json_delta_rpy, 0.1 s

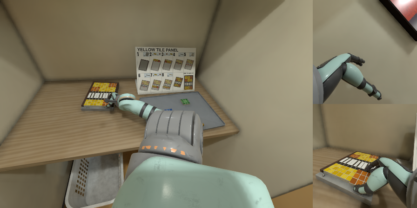R 403 -587 876, 67 8 -74, 29 -94 16, 29, tips 14 11 105, 13 68 106, 5 38 53. L 348 286 990, 79 -59 17, -55 -80 -25, 81, tips 13 10 103, 18 -89 104, 3 -89 105. Base. Head -78 41. Camera 59 -83 1401, 9 -74 -67, -97 -21 10

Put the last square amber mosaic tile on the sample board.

{"right": {"grip": 0.18, "thumb": {"thumb_x": -0.5, "thumb_y": -3.4, "thumb_z": 0.5}, "index": {"index_x": -0.6, "index_y": 3.4, "index_z": 0.4}}}
